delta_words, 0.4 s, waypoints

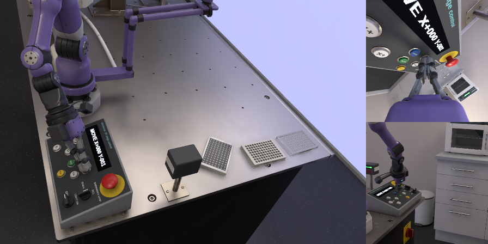R -128 591 444, 45 80 -40, 85 -52 -8, 0. Camera 662, 13 67 73, 98 -18 0

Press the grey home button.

R left 5 up 16 near 1 tipaway 0 open 40
